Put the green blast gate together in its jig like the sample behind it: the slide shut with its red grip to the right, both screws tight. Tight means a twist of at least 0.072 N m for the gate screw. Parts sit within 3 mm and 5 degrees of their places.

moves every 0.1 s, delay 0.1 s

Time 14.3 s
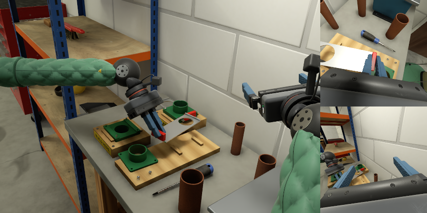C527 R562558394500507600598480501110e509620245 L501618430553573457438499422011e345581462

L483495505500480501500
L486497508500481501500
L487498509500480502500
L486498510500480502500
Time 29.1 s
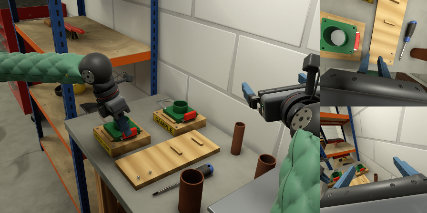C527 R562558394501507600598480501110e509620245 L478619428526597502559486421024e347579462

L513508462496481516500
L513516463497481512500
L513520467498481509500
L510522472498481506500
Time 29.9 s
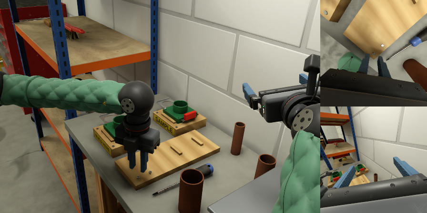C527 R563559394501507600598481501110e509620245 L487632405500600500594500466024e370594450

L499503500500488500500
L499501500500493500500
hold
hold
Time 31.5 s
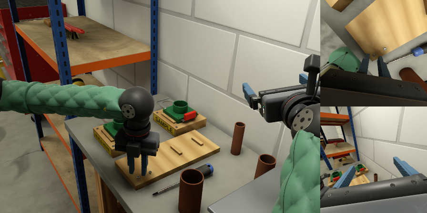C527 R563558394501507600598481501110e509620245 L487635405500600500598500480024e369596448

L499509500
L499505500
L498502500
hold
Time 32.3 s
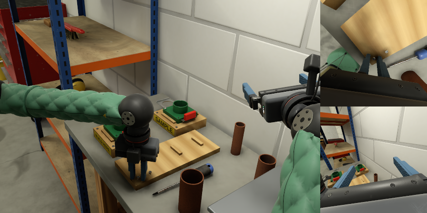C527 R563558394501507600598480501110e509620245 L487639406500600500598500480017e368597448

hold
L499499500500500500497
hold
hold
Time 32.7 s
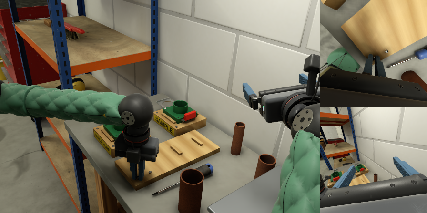C527 R563558394501507600598480501110e509620245 L487639406500600500598500480008e369597448

L499499500500500500497
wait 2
L499498500
L499497500
L499491500
L499484500
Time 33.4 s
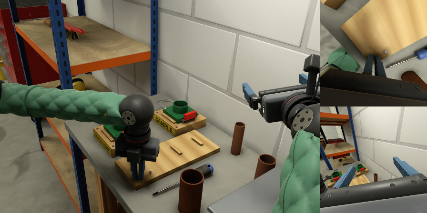C527 R563559394501507600598481501110e509620245 L487639406500600500598500480008e369597448

L499473500500496499500
L498465501500491500500e507488506
L494463508500486500500e504476515
L489467517500483500500e496474518
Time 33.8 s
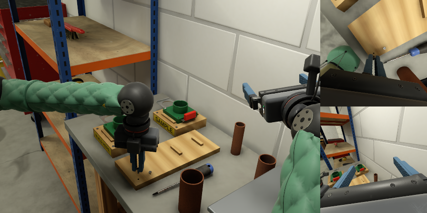C527 R563558394501507600598480501110e509620245 L487630406500600500599500486008e370594450

L482477532500481500500e481482517
L475488543500482500500
L471495549500482500500
L470497552500482500500
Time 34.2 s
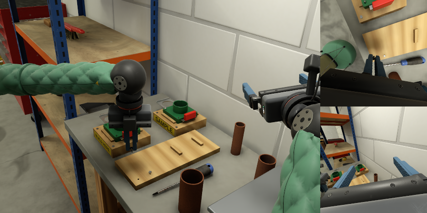C527 R562558394500507600598480501110e509620245 L479620420500600500599500514008e358585458

L471497553500482500500
L471497553500482500500
L471496551500482500500
L470496552500481500500
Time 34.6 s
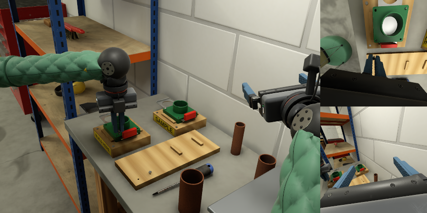C527 R562558394501507600598480501110e509620245 L467619441500600500592500539008e341582462

L473498548500481500500
L476503542500482500500
L484509527500482500500
L490515516501482500500
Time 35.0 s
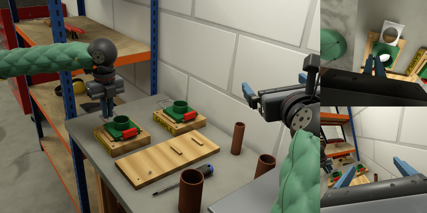C527 R562558394501507600598480501110e509620245 L457620458500600500581500559008e332580463

L497515504501485500500
L499511500501488500500
L500506499500493500500
L500503499
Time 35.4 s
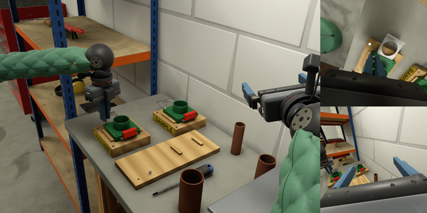C527 R562558394501507600598480501110e509620245 L455625463500600500565500576008e329583461

L500500499
hold
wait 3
L500498498
hold
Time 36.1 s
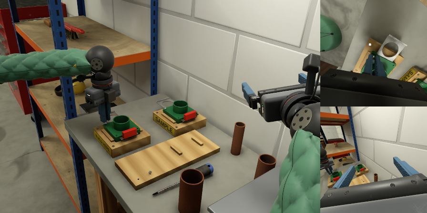C527 R562558394501507600598480501110e509620245 L455627463500600500564500577008e329583461

L501499498
L500499499
hold
hold
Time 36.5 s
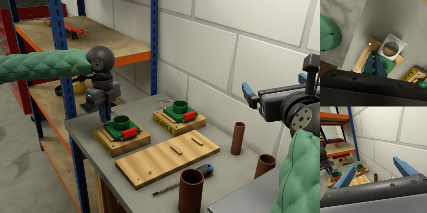C527 R562558394501507600598480501110e509620245 L455627462500600500564500577008e329583461

hold
L499499499
L499500499
L498501498
L498503498
L499504499
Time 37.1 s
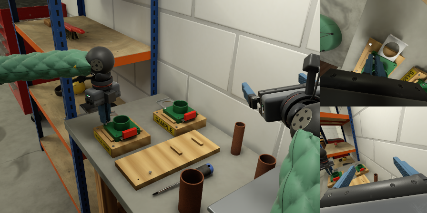C527 R562558394501507600598480501110e509620245 L455627462500600500564500577008e329584461

L500504500
L501504500
L501503499
L501501499500504500500
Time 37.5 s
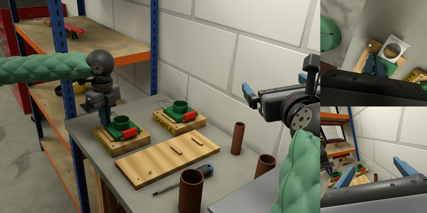C527 R562558394501507600598480501110e509620245 L455630462500600500564500577008e329585460

L500499499500523500500
L500499499500544500500
L500499499500556500500
L500499499500558500500
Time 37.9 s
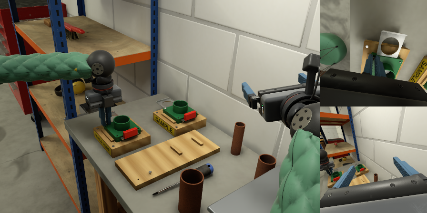C527 R562558394501507600598480501110e509620245 L455630462500600500590500544008e329582461

L499499499500558500500
L499499499500559500500
L499499499500558500500
L499499499500558499500
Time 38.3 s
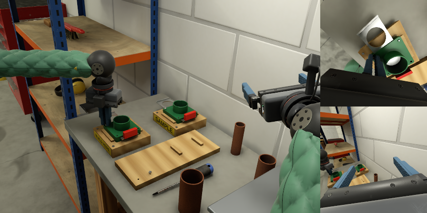C527 R562558394501507600598480501110e509620245 L455630462500600500593500463008e329576464

L499499499500559500500e505486506
L499499499500558500500
L499499499500558500500
L499499499500558500500
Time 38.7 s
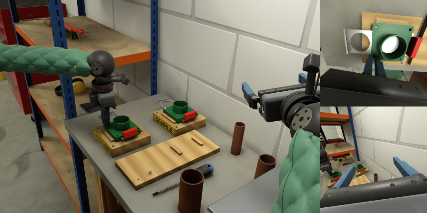C527 R562558394501507600598480501110e509620245 L455630462500600500535500406008e329570467

L499499500500558500500
L499499500500559500500
L499499500500559500500
L500499499500560500500
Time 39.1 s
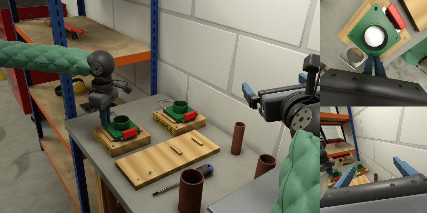C527 R562558394501507600598480501110e509620245 L455630462500600500446500416008e329564469

L500499499500559500500
L500499499500558500500
L500499499500558500500
L500499499500559500500
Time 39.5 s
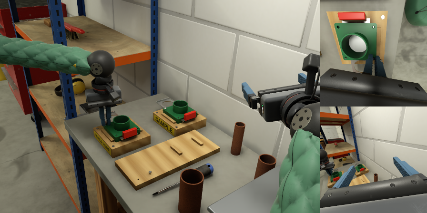C527 R562558394501507600598480501110e509620245 L455630462500600500403500475008e329561470

L500499499500557500500
L499499499500559500500e507490503
L499499499500559500500
L500499499500559500500
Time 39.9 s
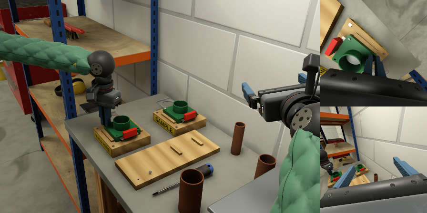C527 R562558394501507600598480501110e509620245 L455630462500600500423500563008e330556472

L500499499500558500500
L500499499500555500500
L500498499500535500500
L500498499500514500506
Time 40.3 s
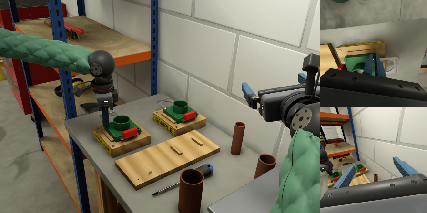C527 R562558394501507600598480501110e509620245 L455630462500600500480500598008e331553472

hold
hold
hold
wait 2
L499499499500477500500
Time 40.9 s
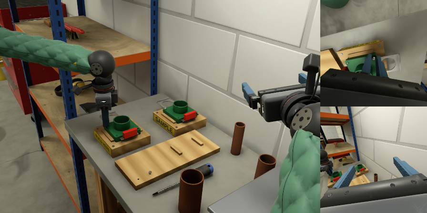C527 R562558394501507600598480501110e509620245 L455630462500600500485500599014e331553472

L499499499500453500500
L500499499500442500500
L500498499500442500500
L500499499500441500500
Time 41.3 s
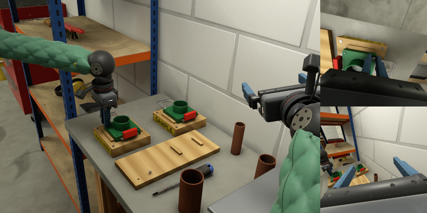C527 R562558394501507600598480501110e509620245 L455630462500600500438500578014e330555472

L500498499501442500500e505509498
L500499499500442500500
L499498499500441500500
L499499499500441500500
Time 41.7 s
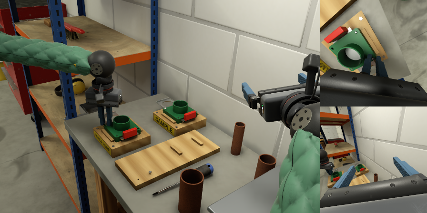C527 R562558394501507600598480501110e509620245 L455630462500600500400500506014e330559471

L500498499500442500500
L500498499500442500500
L499499499501442500500
L499499499501442500500
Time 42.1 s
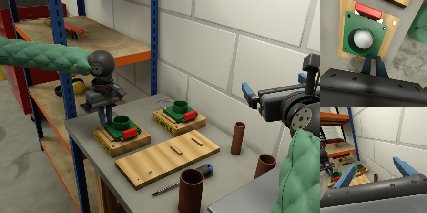C527 R562558394501507600598480501110e509620245 L455630462500600499429499430014e329563469

L500499499500442500500e505511496
L500498499500441500500
L500498499500441500500
L500499499500441500500
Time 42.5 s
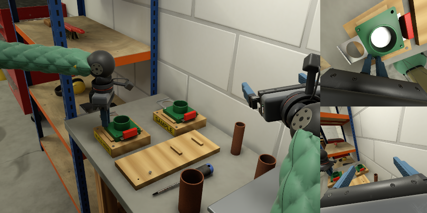C527 R562558394501507600598480501110e509620245 L455630462500600500504500400014e329567468

L500499499500441500500
L499499499501441500500
L499498499501442500500
L500498499500442500500
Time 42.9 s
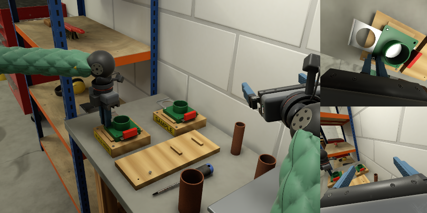C527 R562558394501507600598480501110e509620245 L455630462500600500577500436014e328573466

L500499500500442500500
L500499499500441500500e507514494
L500499499500440500500
L499498499500441500500
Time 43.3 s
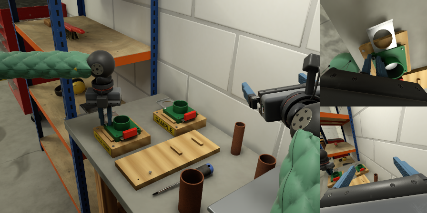C527 R562558394501507600598480501110e509620245 L455630462500600500597500525014e329580463

L499499499500446500500
L499499499500465500500
hold
hold
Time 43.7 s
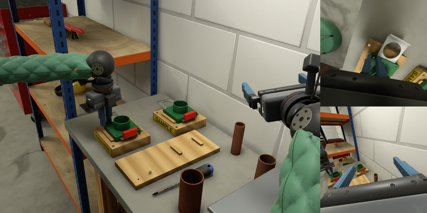C527 R562558394501507600598480501110e509620245 L455630462500600500565500576014e329584461

L500498499500500500495
hold
hold
L500498499500500500497
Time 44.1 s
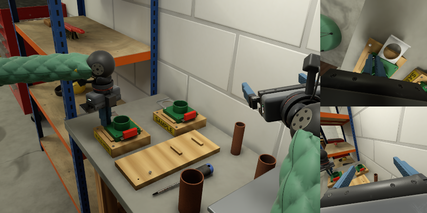C527 R562558394501507600598480501110e509620245 L455630462500600500564500577009e329584461

hold
hold
L500498499500504500500
L500498499500524500500
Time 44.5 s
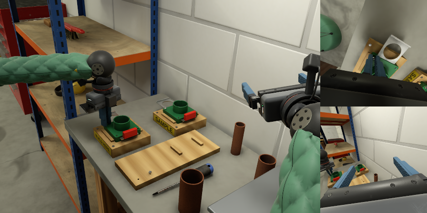C527 R562558394501507600598480501110e509620245 L455630462500600500564500577008e329584461

L500498499501545500500
L499498499501556500500
L499498499500559500500
L500498499500559500500
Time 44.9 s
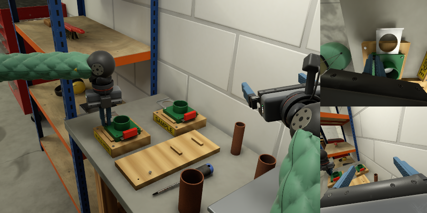C527 R562558394501507600598480501110e509620245 L455630462500600500599500515008e329578463

L500498499500559500500
L500498499500558500500
L500498499500558500500
L500498499500558500500
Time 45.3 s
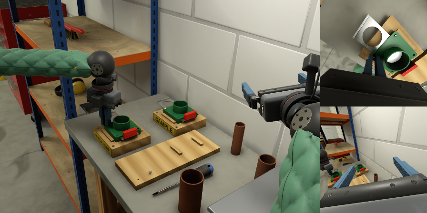C527 R562558394501507600598480501110e509620245 L455631462500600500584500445008e329574465

L500498499500559500500
L500498499500559500500
L500498499500558500500
L500498499500558500500
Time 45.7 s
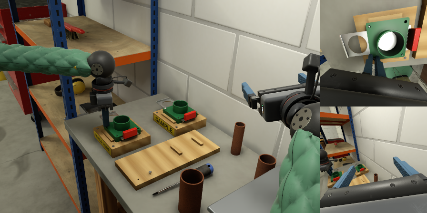C527 R562558394501507600598480501110e509620245 L455631462500600500516500401008e329569467

L500498499500560500500
L500498499500559500500e507488504
L500498499500558500500
L500498499500559500500
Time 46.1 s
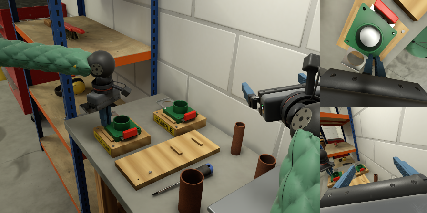C527 R562558394501507600598480501110e509620245 L455631462500600500429500429008e329562470

L500498499500559500500
L500498499500557500500
L500498499500559500500
L500498499500558500500
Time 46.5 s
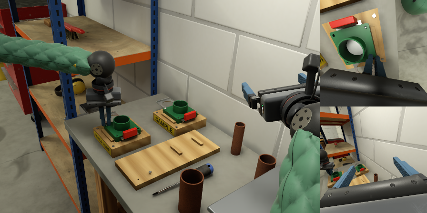C527 R562558394501507600598480501110e509620245 L455631462500600500400500495008e330560471

L500498499500559500500
L500498499500559500500
L499498499500559500500
L499498499500558500500
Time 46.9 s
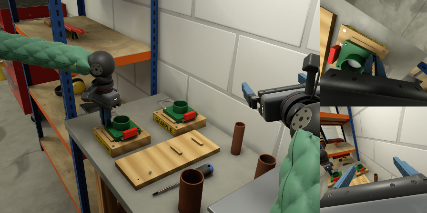C527 R562558394501507600598480501110e509620245 L455631462500600500429500571008e330556472

L500498499500555500500
L500498499500536500500
L500498499500515500506
hold
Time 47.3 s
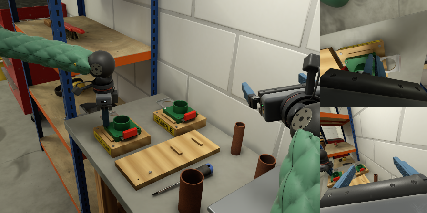C527 R562558394501507600598480501110e509620245 L455631462500600500484500599008e331553472

hold
hold
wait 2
L499498499500476500500e506502500
L499498499500453500500
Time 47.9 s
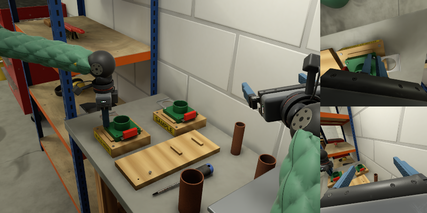C527 R562558394501507600598480501110e509620245 L455631462500600500485500599014e331553472

L499498499500443500500
L500499498500442500500
L500499499500442500500
L499499499500441500500
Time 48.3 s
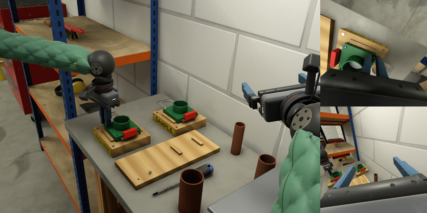C527 R562558394501507600598480501110e509620245 L455630462500600500423500564014e330556472

L499498500500441500500
L500499499500442500500
L500499499500443500500
L499499499500443500500
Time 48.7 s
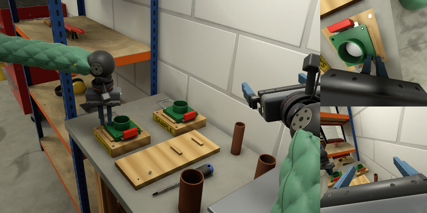C527 R562558394501507600598480501110e509620245 L455630462500600500403500475014e329561470

L500498499500441500500
L500498499500441500500e506509497
L500498499500442500500
L499499499500441500500
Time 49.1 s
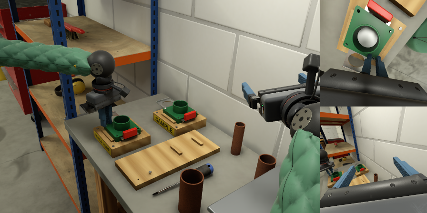C527 R562558394501507600598480501110e509620245 L455630462500600500454500411014e329564469

L499499498500442500500
L500498499501443500500
L500498499500441500500
L500499499500441500500
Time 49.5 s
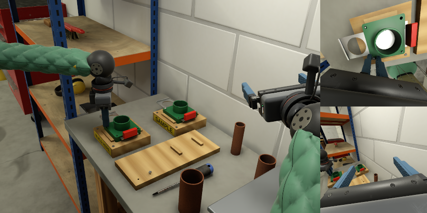C527 R562558394501507600598480501110e509620245 L455630462501600500524500403014e328568468

L499499499500441500500
L499499499500442501500
L499499499500442500500
L500498499500442500500
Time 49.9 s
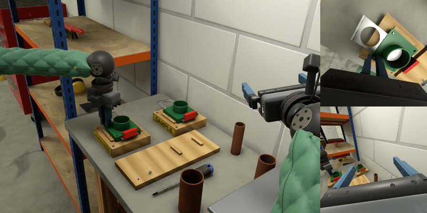C527 R562558394501507600598480501110e509620245 L455631462500600500593500463014e328575465

L500499499500442500500
L500498499500441500500
L499499499500441501500e507515493
L499498500500445501500
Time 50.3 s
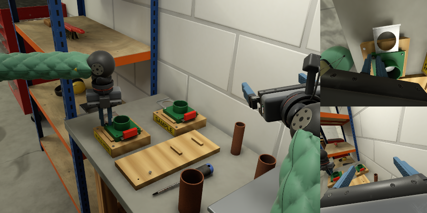C527 R562558394501507600598480501110e509620245 L455631462500600500594500534014e328580462

L500499499500464500500
L500498499501486500500
hold
L500498499500500500495
